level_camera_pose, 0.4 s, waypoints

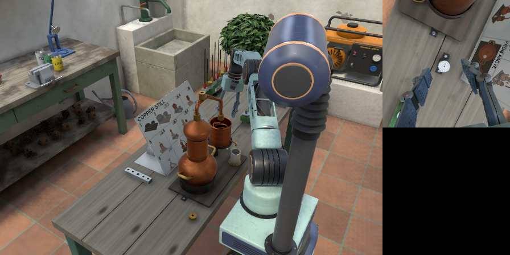R 157 864 1372, -17 98 -13, -97 -18 -12, 62. Base. Camera 1787, -1 57 82, 100 2 0
R539716593483598487403482488062 B500500500

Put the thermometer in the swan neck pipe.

R536733597500600500402500479062
